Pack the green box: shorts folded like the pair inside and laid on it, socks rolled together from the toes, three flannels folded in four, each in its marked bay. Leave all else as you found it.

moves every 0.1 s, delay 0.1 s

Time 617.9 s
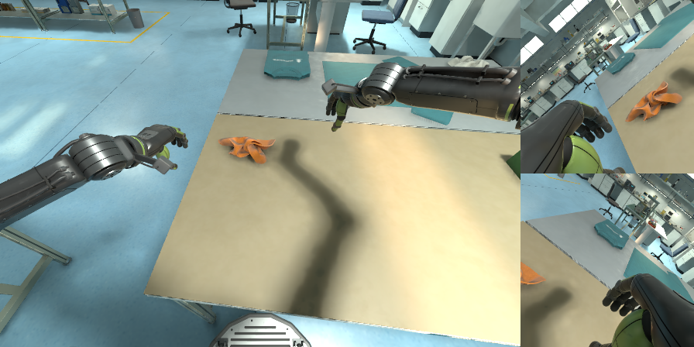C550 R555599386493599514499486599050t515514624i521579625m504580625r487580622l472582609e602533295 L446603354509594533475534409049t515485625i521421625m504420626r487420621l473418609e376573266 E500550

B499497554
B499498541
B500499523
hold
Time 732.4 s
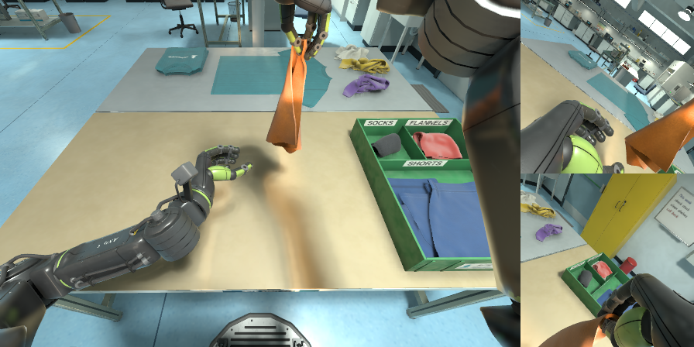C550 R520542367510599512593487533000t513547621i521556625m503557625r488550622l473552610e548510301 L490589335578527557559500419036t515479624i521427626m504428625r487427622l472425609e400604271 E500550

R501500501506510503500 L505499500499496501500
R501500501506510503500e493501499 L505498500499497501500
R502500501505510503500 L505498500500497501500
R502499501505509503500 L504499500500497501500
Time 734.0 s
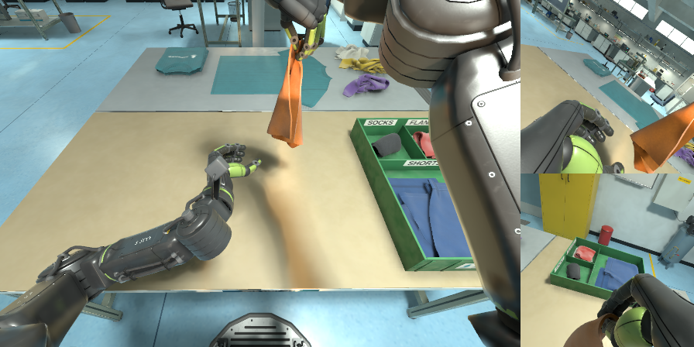C550 R520543371506594533599499484000t513546621i521556625m503557626r488550622l473552610e539512301 L494588337567531568571500430036t515479624i521427626m504428625r487427622l472425609e415610277 E500550

R501498498501501500500
hold
hold
hold
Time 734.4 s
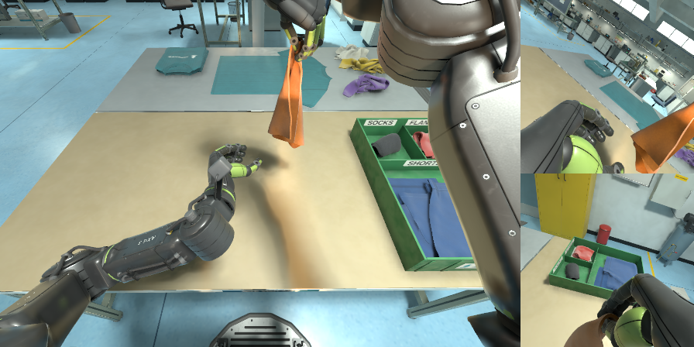C550 R520543371506594534598500482000t513546621i521556625m503557626r488550622l473552610e538512301 L494588338566531568572500430036t515479624i521427626m504428625r487427622l472425609e415610277 E500550

hold
hold
hold
hold
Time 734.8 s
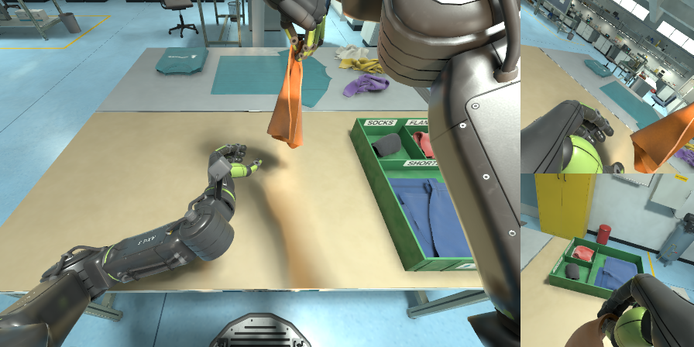C550 R520543371506594534598500482000t513546621i521556625m503557626r488550622l473552610e538512301 L494588338566531568572500430036t515479624i521427626m504428625r487427622l472425609e415610277 E500550

hold
hold
hold
hold
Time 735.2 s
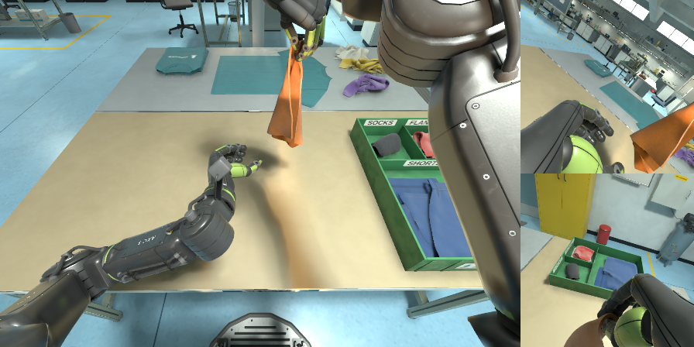C550 R520543371506594534598500482000t513546621i521556625m503557626r488550622l473552610e538512301 L494588338566531568572500430036t515479624i521427626m504428625r487427622l472425609e415610277 E500550

hold
hold
hold
hold
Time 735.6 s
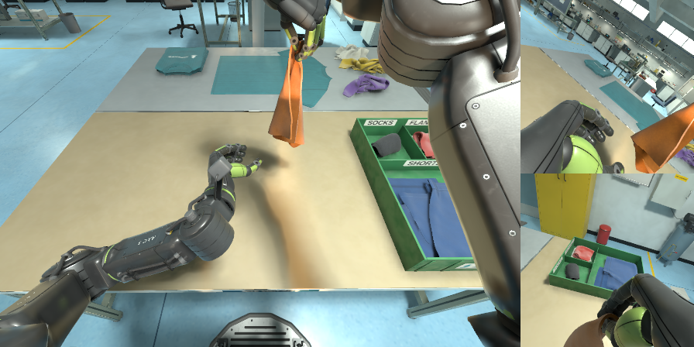C550 R520543371506594534598500482000t513546621i521556625m503557626r488550622l473552610e538512301 L494588338566531568572500430036t515479624i521427626m504428625r487427622l472425609e415610277 E500550

hold
hold
hold
hold
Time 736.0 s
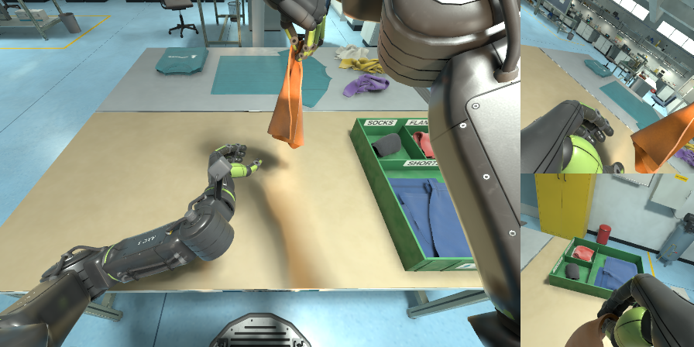C550 R520543371506594534598500482000t513546621i521556625m503557626r488550622l473552610e538512301 L494588338566531568572500430036t515479624i521427626m504428625r487427622l472425609e415610277 E500550

hold
hold
hold
hold
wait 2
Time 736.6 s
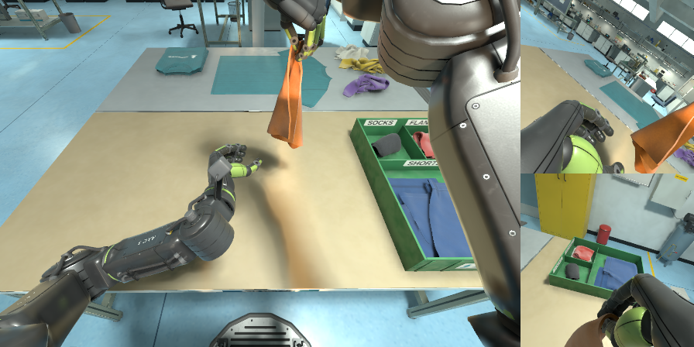C550 R520543371506594534598500482000t513546621i521556625m503557626r488550622l473552610e538512301 L494588338566531568572500430036t515479624i521427626m504428625r487427622l472425609e415610277 E500550

hold
hold
hold
hold
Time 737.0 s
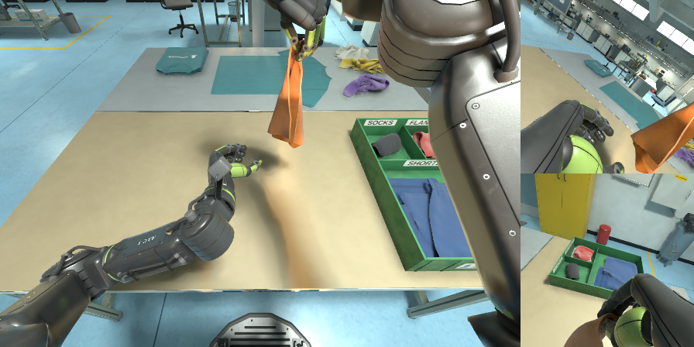C550 R520543371506594534598500482000t513546621i521556625m503557626r488550622l473552610e538512301 L494588338566531568572500430036t515479624i521427626m504428625r487427622l472425609e415610277 E500550

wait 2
L507497502500496500500t500499500i500501500r500501500l500501500e513500509
L514495506500493500500i500502500r500502500l500502500
L519494507500492501500t500494499i500504499m500501500
L519494507499492501500t500499500i500501500m500499500r500502500
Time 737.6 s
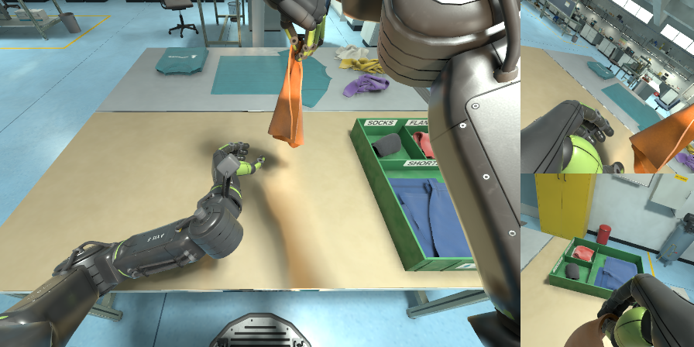C550 R520543371507594534598500482000t513546621i521556625m503557626r488550622l473552610e538512301 L497588339563531572575500434035t515479624i521428626m504428625r488428622l472426609e421611280 E500550

L518494506499492501500t500494499i500504499m500501500
L517494506500492501500t499500500i500501500m500502500l500501500
L517493506500492500500t500495499i500503500m500502500r500501500
L517494507500492500500t500501500i500500501m500503500r500501500l500502500e531494510
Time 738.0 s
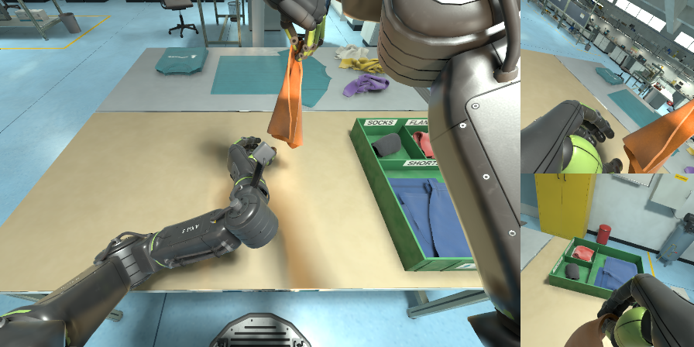C550 R520543371506594534598500482000t513546621i521556625m503557626r488550622l473552610e538512301 L503586342554532577582500442029t515474624i521432625m504428625r488429621l472427609e436611284 E500550

L516496508500492500500t500496500i500502500m500501500r500501500e528492510
L515499510499492501500t500501501i499500500m500502500r500502500l500502500
L515500511499492501500t500497500i500503499m500501500
L515500511499492500500t500502500i500501500m500499500r500502500l500502500e523488509
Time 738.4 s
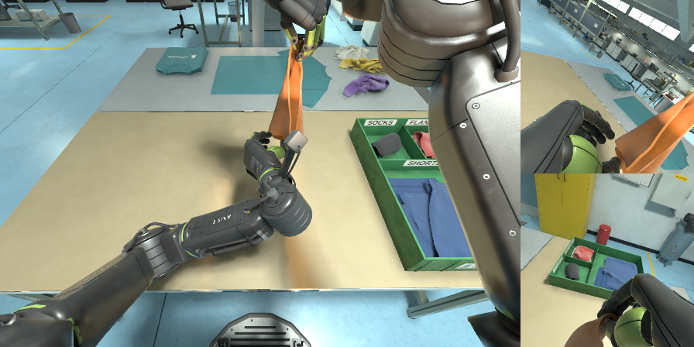C550 R520543371506594534598500482000t513546621i521556625m503557626r488550622l473552610e538512301 L510584347543533584589500454025t515472624i521433625m504431625r488431621l472429609e448609288 E500550

L515500511500493500500t500501500i501500500m500501500e519483514
L514499510500493500500i500499500e517482514
L508500506i500499500m500502500e512489508
L503499501
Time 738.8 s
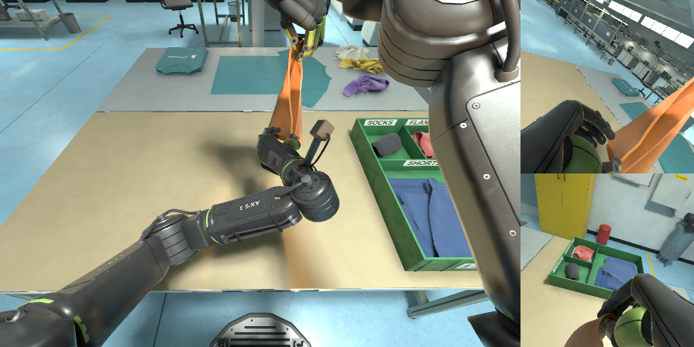C550 R520543371506594534598500482000t513546621i521556625m503557626r488550622l473552610e537512301 L516585352535534588593500463025t515473624i521434625m504432625r488433621l472431609e457603293 E500550

L499499499500500500500
L499498498
hold
L500499499
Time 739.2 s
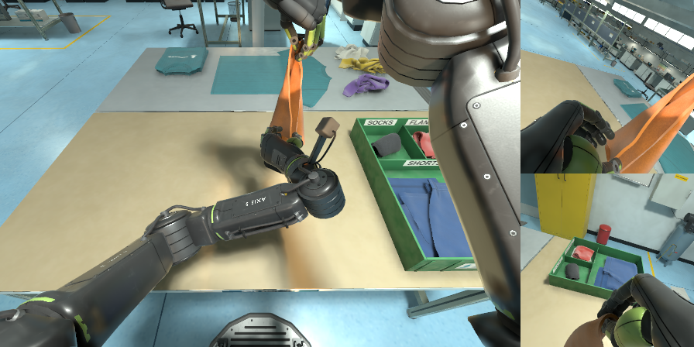C550 R520543371506594534598500482000t513546621i521556625m503557626r488550622l473552610e537512300 L517585353532534588594500466025t515473624i521433625m504433625r488433621l472431609e458602293 E500550

hold
hold
hold
hold
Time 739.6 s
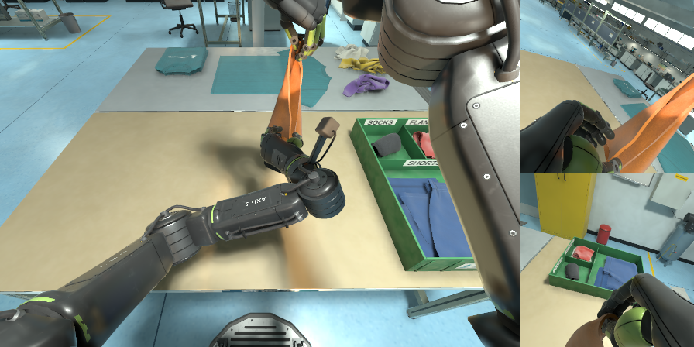C550 R520543371506594534598500482000t513546621i521556625m503557626r488550622l473552610e537512300 L517585353532534588594500466025t515473624i521433625m504433625r488433621l472431609e458602293 E500550

hold
hold
hold
hold
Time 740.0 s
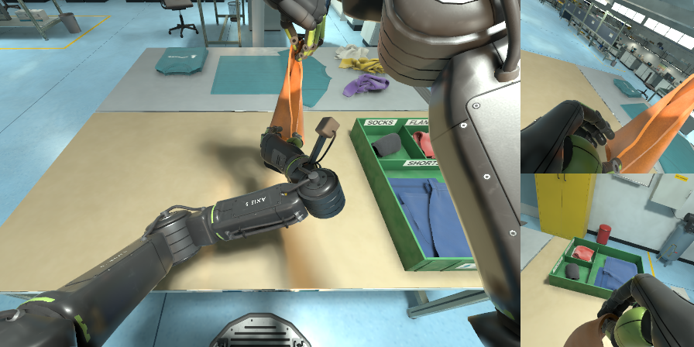C550 R520543371506594534598500482000t513546621i521556625m503557626r488550622l473552610e538512300 L517585353532534588594500466025t515473624i521433625m504433625r488433621l472431609e458602293 E500550

hold
hold
hold
hold
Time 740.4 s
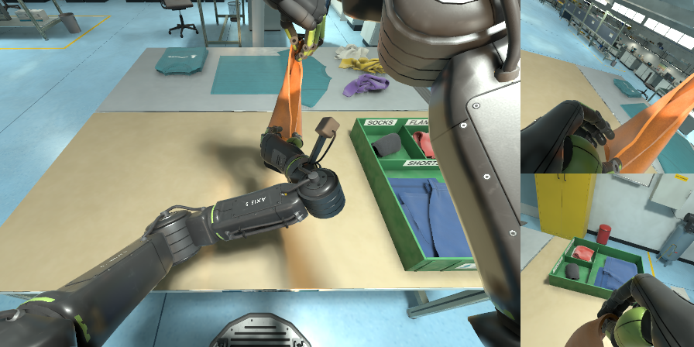C550 R520543371506594534598500482000t513546621i521556625m503557626r488550622l473552610e537512300 L517585353532534588594500466025t515473624i521433625m504433625r488433621l472431609e458602293 E500550

hold
hold
hold
hold
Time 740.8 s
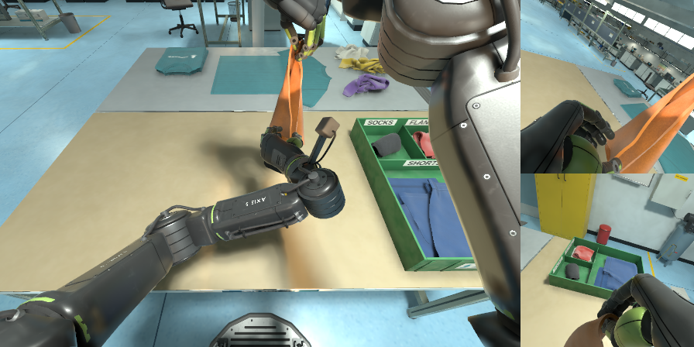C550 R520543371506594534598500482000t513546621i521556625m503557626r488550622l473552610e537512300 L517585353532534588594500466025t515473624i521433625m504433625r488433621l472431609e458602293 E500550

hold
hold
hold
hold
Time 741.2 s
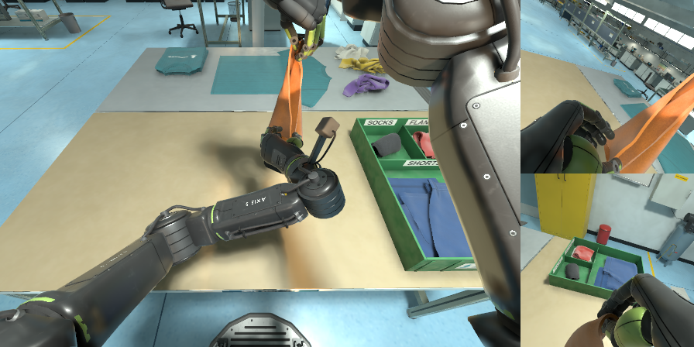C550 R520543371506594534598500482000t513546621i521556625m503557626r488550622l473552610e537512300 L517585353532534588594500466025t515473624i521433625m504433625r488433621l472431609e458602293 E500550

hold
hold
hold
hold
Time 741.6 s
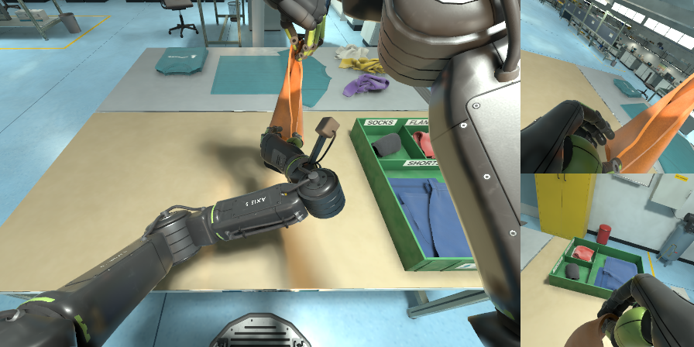C550 R520543371506594534598500482000t513546621i521556625m503557626r488550622l473552610e537512300 L517585353532534588594500466025t515473624i521433625m504433625r488433621l472431609e458602293 E500550

hold
hold
hold
hold
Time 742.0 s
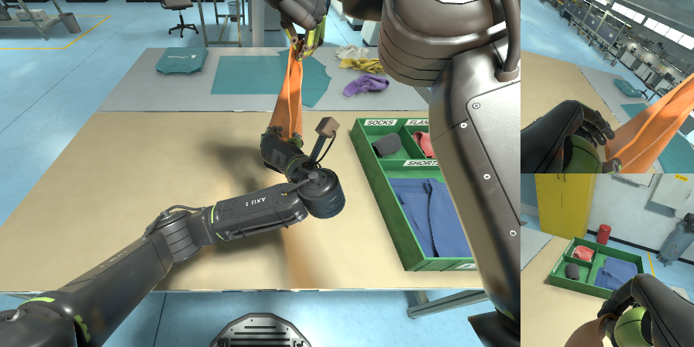C550 R520543371506594534598500482000t513546621i521556625m503557626r488550622l473552610e538512300 L517585353532534588594500466025t515473624i521433625m504433625r488433621l472431609e458602293 E500550

hold
hold
hold
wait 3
L500499502e499496503
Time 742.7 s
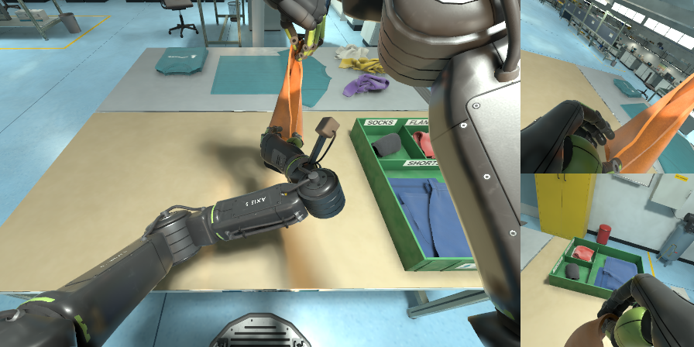C550 R520543371506594534598500482000t513546621i521556625m503557626r488550622l473552610e537512300 L517585353532534588594500466025t515473624i521433625m504433625r488433621l472431609e458602293 E500550

L500500506t500495499i500502500m500501500e498493506
L500500508t500501500i500499500m500499500e497492507
L500501507t500496500i500502500m500501500r500501500e497493506
L500500506t500502500i499500500m500499500e497493506
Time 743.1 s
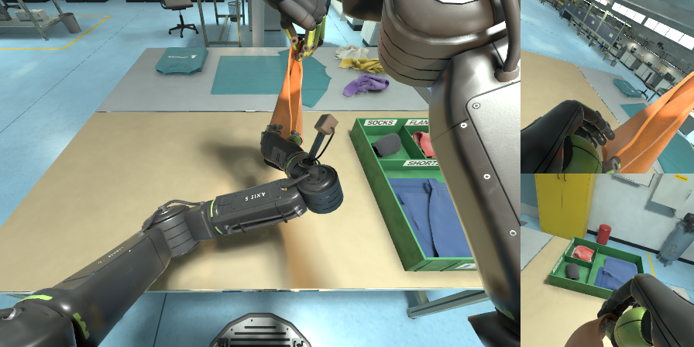C550 R520543371506594534598500482000t513546621i521556625m503557626r488550622l473552610e538512300 L517585356532534588594500466023t515472624i521434625m504433625r488433621l472431609e457600295 E500550

L499500506t500495499i500503499m500502500r500506500l500506500e497493506
L498500507t500501500i500499500m500499500r500502500l500503500e496492506
L497501508t500495499i500502500m500501500r500504500l501504500e495492506
L497501509t500501501i500500501m500502500r500498500l501498500e495493506
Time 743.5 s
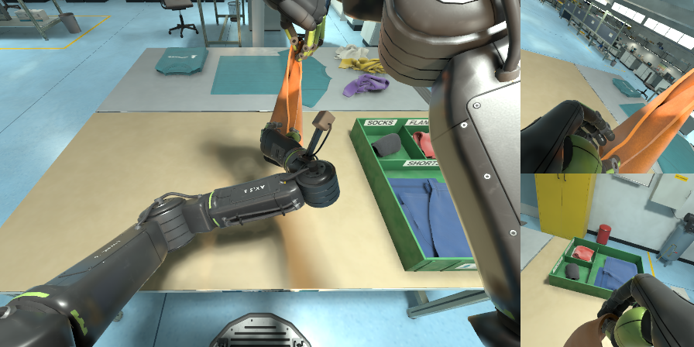C550 R520543371506594534598500482000t513546621i521556625m503557626r488550622l473552610e538512300 L517586359532534588594500466020t515470624i521435625m504433625r488437621l472435609e456597298 E500550

L498501508t501494498i500503499r500502500l500502500e496494505
L498500504t500503501i500499500m500499500r500499500l500499500e498496503
Lt500496499i500503499m500501499r500504500l500504500
Lt500493498i500505499m500502499
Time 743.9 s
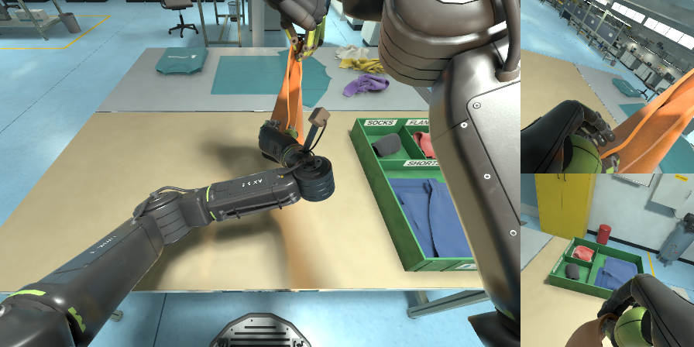C550 R520543371506594534598500482000t513546621i521556625m503557626r488550622l473552610e538512300 L516587362532534588594500466017t515468623i521436625m504435625r488437621l472435609e454594300 E500550

Lt501489497i500506499m500503499
L500499499t501494498m500502500
Lt500499500i500501500r500501500l500501500
Lt500503501i500499500
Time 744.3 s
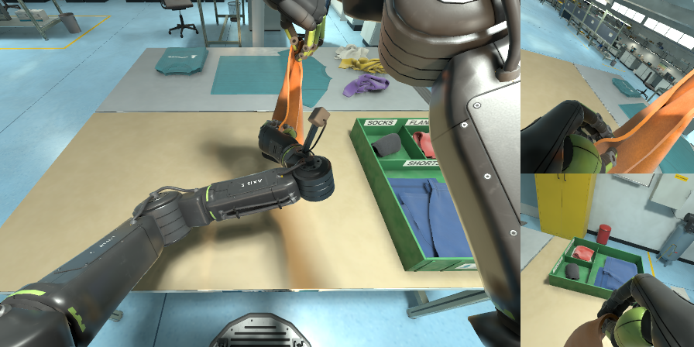C550 R520543371506594534598500482000t513546621i521556625m503557626r488550622l473552610e538512300 L516587362532534588594500466005t516459621i521442624m504438624r488441621l473438609e454594300 E500550

Lt499504502i500499501r500501500l500501500
Lt499505502i500498501m500500501r500501500l500501500
hold
Lr500502500l500502500
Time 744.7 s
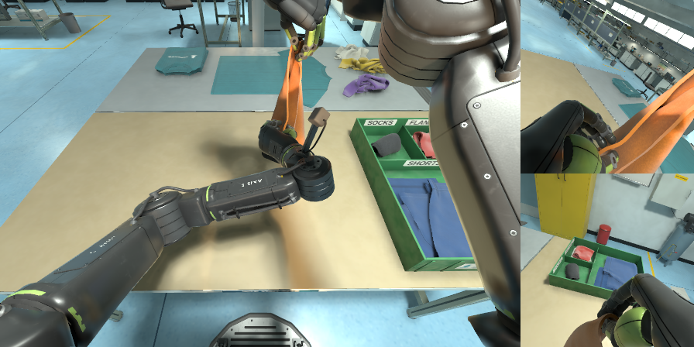C550 R520543371506594534598500482000t513546621i521556625m503557626r488550622l473552610e538512300 L516587362532534588594500466010t515464623i521440625m504438625r488442621l472440609e454594300 E500550

Lt500502501
hold
hold
hold
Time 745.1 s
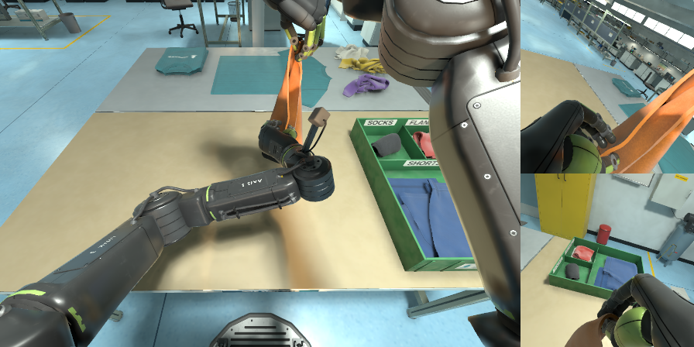C550 R520543371506594534598500482000t513546621i521556625m503557626r488550622l473552610e538512300 L516587362532534588594500466012t515466624i521440625m504438625r488443621l472441609e454594300 E500550

hold
hold
hold
hold
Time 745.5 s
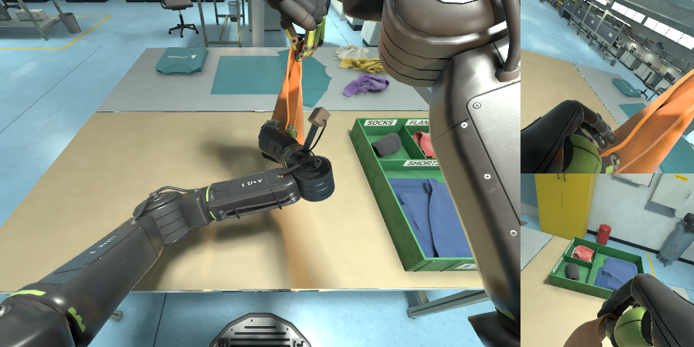C550 R520543371506594534598500482000t513546621i521556625m503557626r488550622l473552610e538512300 L516587362532534588594500466013t515466624i521440625m504438625r488443621l472442609e454594300 E500550

hold
hold
hold
hold
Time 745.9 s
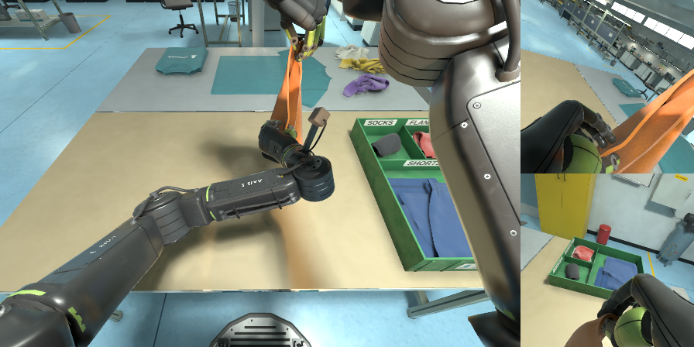C550 R520543371506594534598500482000t513546621i521556625m503557626r488550622l473552610e538512300 L516587362532534588594500466013t515466624i521440625m504438625r488443621l472442609e454594300 E500550

hold
hold
hold
hold
Lt500501500r500499500l500499500
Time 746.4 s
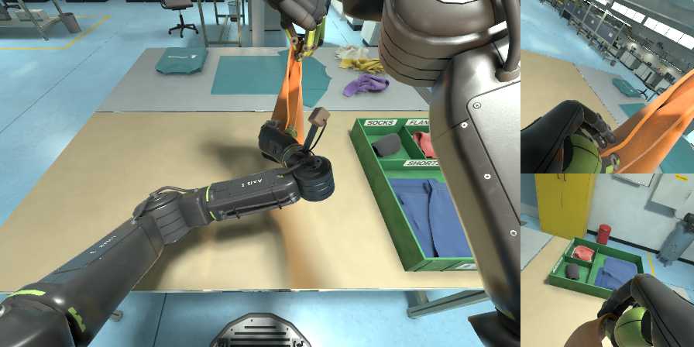C550 R520543371506594534598500482000t513546621i521556625m503557626r488550622l473552610e538512300 L516587362532534588594500466013t515466624i521440625m504438625r488443621l472442609e454594300 E500550

Lm500501500r500497500l500497500e499495504
Lr500496500l500496500
L500499499m500501500r500496500l500496500e498492505
hold
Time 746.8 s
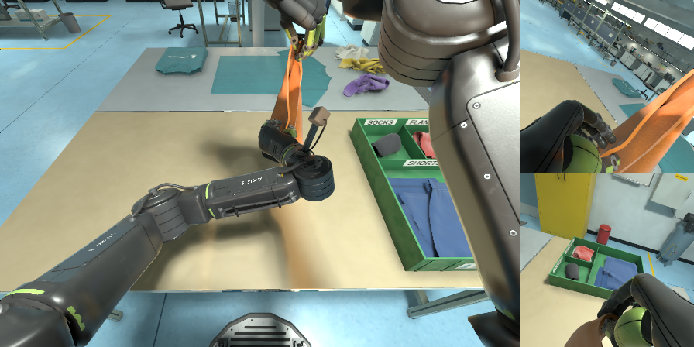C550 R520543371506594534598500482000t513546621i521556625m503557626r488550622l473552610e538512300 L516586362532534588594500466013t515467624i521440625m504438625r488442621l472440609e454593301 E500550

hold
hold
Lt500497500r500505500l500505500
Lt501489497i500504499m500503499e500496502
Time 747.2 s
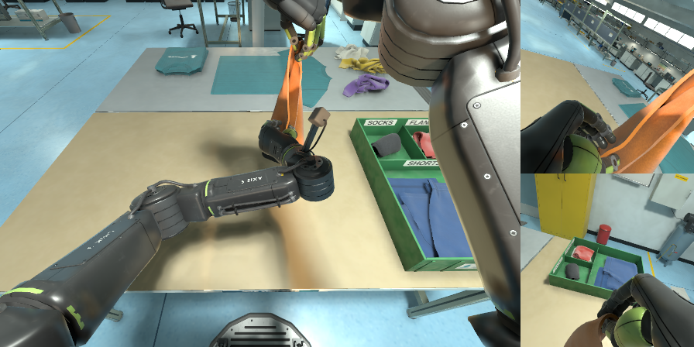C550 R520543371506594534598500482000t513546621i521556625m503557626r488550622l473552610e538512300 L516587362532534588594500466013t515467624i521440625m504439625r488439621l472437609e453592301 E500550

Lt502481493i500509497m500505498
Lt502481493i499510497m500506498r500502500l500502500
Lt501489496i499506498m500503499
Lt502483492i499510496m500504498r500501500l500501500
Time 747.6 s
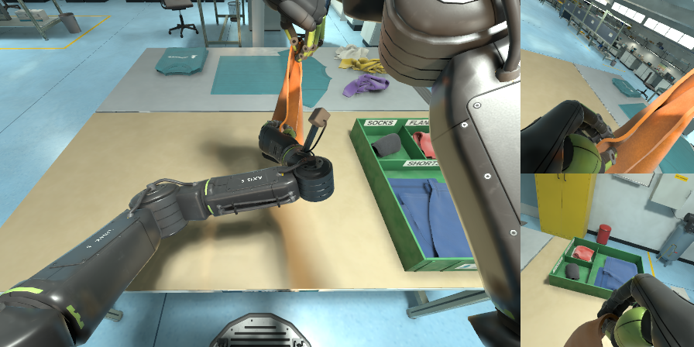C550 R520543371506594534598500482000t513546621i521556625m503557626r488550622l473552610e538512300 L516587362532534588594500466001t515458622i521442624m504442624r488444622l472442609e453591302 E500550

L500498499t503481491i500512496m500505498r500502500l500502500
Lt504474487i500516494m501507497
Lt504473485i499517493m501508497
Lt504472485i499518493r500501500
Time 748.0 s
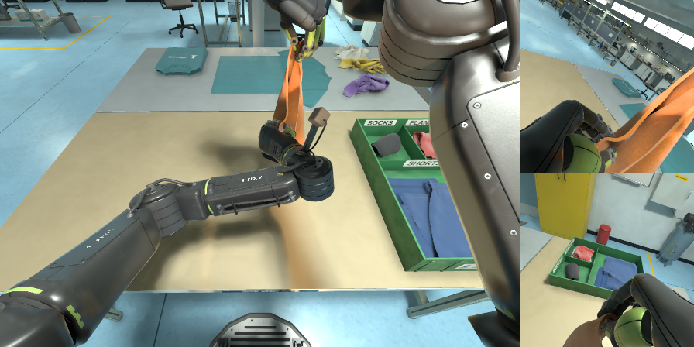C550 R520543371506594534598500482000t513546621i521556625m503557626r488550622l473552610e538512300 L516587362532534588594500466000t516457622i522442625m504443624r488446622l472444609e453591302 E500550

Lt504472484i499519492m500509496r500501500l500501500
hold
L500499499t504472485r500501500l500501500
hold
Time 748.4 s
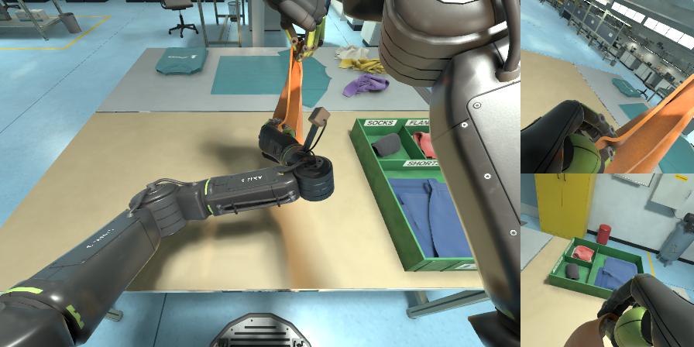C550 R520543371506594534598500482000t513546621i521556625m503557626r488550622l473552610e538512300 L516587362532534588594500466000t515455621i525444625m504443624r488447622l472445609e453591302 E500550

Lr500501500l501501500
Lm501510496r500501500
Lt505474485l500501500
Lr500501500
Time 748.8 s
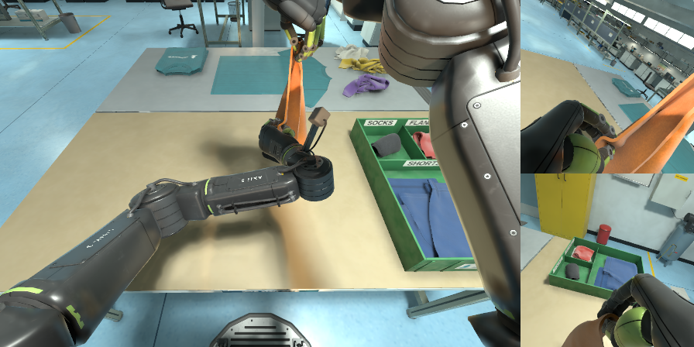C550 R520543371506594534598500482000t513546621i521556625m503557626r488550622l473552610e538512300 L516587362532534588594500466000t514453621i525445624m505443624r488448622l473446609e453591302 E500550

hold
hold
hold
hold
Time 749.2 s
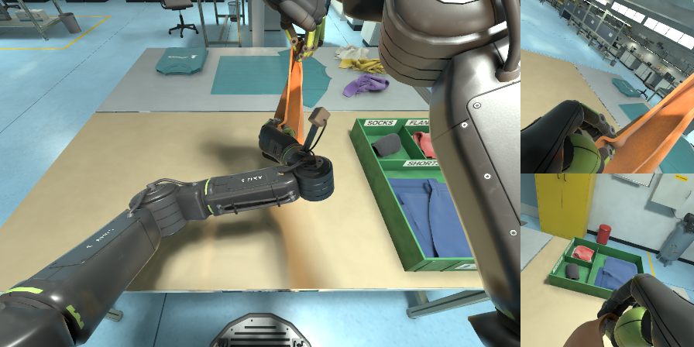C550 R520543371506594534598500482000t513546621i521556625m503557626r488550622l473552610e538512300 L516587362532534588594500466000t514453621i525445624m505443624r488448622l472446609e453591302 E500550

hold
hold
hold
hold
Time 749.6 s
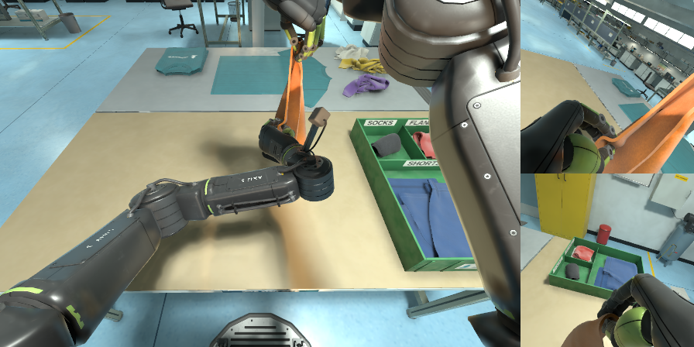C550 R520543371506594534598500482000t513546621i521556625m503557626r488550622l473552610e538512300 L516587362532534588594500466000t514453621i525445624m505443624r488448622l472446609e453591302 E500550

hold
hold
hold
hold
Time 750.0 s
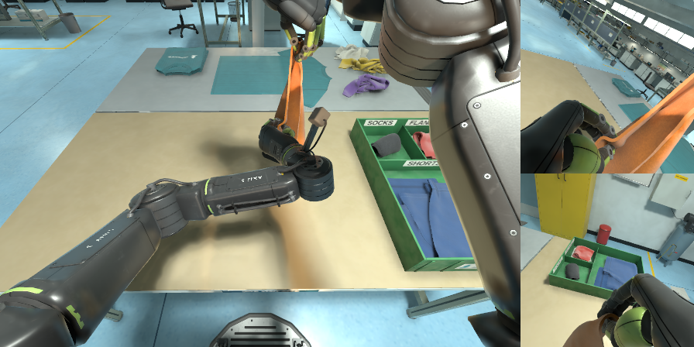C550 R520543371506594534598500482000t513546621i521556625m503557626r488550622l473552610e538512300 L516587362532534588594500466000t514453621i525445624m505443624r488448622l472446609e453591302 E500550

hold
hold
hold
hold
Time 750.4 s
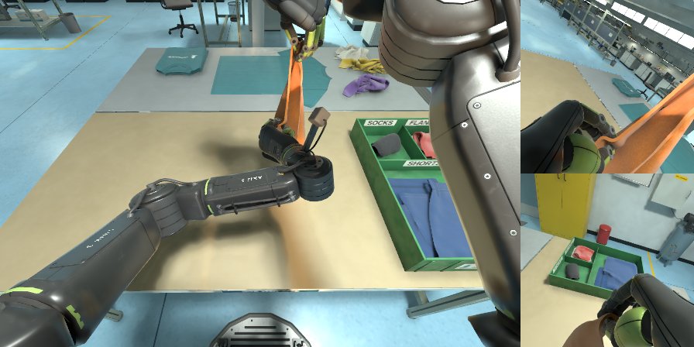C550 R520543371506594534598500482000t513546621i521556625m503557626r488550622l473552610e538512300 L516587362532534588594500466000t514453621i525445624m505443624r488448622l472446609e453591302 E500550

hold
hold
hold
hold
hold
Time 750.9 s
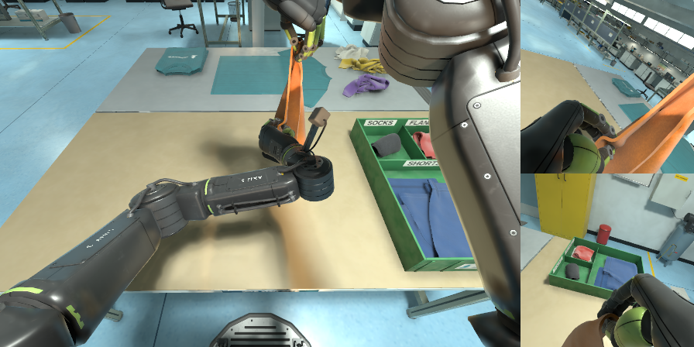C550 R520543371506594534598500482000t513546621i521556625m503557626r488550622l473552610e538512300 L516587362532534588594500466000t514453621i525445624m505443624r488448622l472446609e453591302 E500550

hold
hold
hold
hold
hold
